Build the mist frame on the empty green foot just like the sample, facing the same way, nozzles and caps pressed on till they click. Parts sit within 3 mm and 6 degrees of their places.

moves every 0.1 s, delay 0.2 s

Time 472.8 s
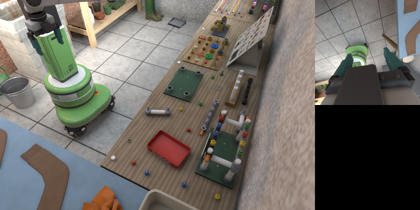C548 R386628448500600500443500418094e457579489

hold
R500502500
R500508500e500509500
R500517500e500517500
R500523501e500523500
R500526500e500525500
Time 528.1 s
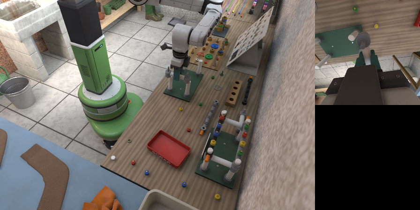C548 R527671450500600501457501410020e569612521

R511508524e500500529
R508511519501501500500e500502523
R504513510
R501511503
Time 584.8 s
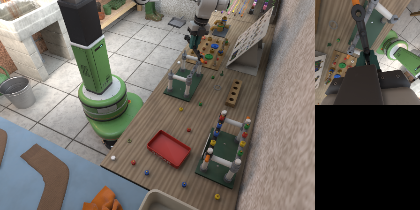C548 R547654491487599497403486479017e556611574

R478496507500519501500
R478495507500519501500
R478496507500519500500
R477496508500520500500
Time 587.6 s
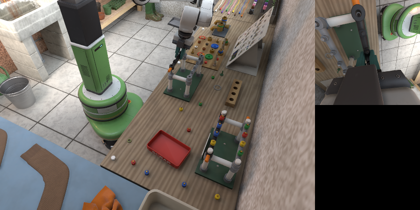C548 R530667488489599506410487543017e561614563

R500505500
hold
hold
hold
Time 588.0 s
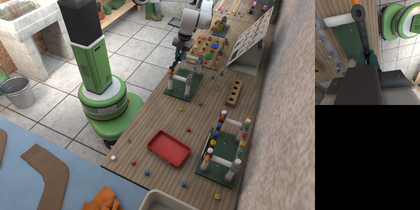C548 R530670488489599506410487543017e561615563

R499502500
R499506500
R500509500
R500511500
R500510500
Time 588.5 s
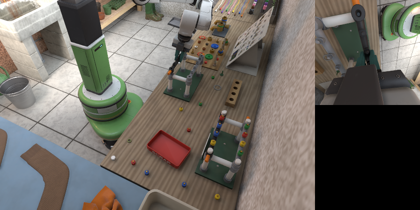C548 R530672488489599506410487543017e561616563

R500508500
hold
hold
R500501500500500500522
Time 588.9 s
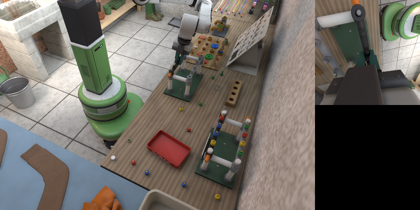C548 R530675488489599506410487543017e560619563

hold
hold
hold
hold
hold
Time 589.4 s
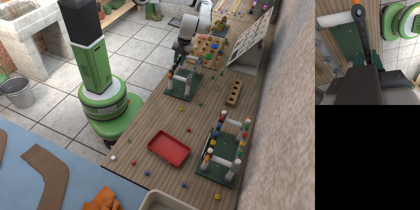C548 R530676488489599506410487543037e560619563

R499498500
R499493500
R500485500
R501473498
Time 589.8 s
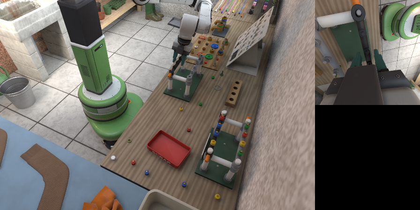C548 R530675488489599506410487543039e560619563

R504463494e508477491
R511462483499500499500e511473482
R519468470499500498500
R524483460499500497500
